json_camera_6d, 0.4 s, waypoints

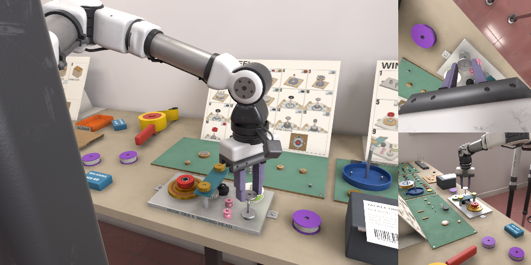R 102 120 584, 6 92 38, -87 23 -44, 32. Base. Camera 411, -5 -92 -38
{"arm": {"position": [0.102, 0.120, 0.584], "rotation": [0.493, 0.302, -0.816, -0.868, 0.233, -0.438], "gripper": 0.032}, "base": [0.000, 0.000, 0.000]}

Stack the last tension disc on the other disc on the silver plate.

{"arm": {"position": [0.103, 0.126, 0.586], "rotation": [0.494, 0.302, -0.816, -0.868, 0.233, -0.439], "gripper": 0.000}, "base": [-0.001, 0.000, 0.000]}
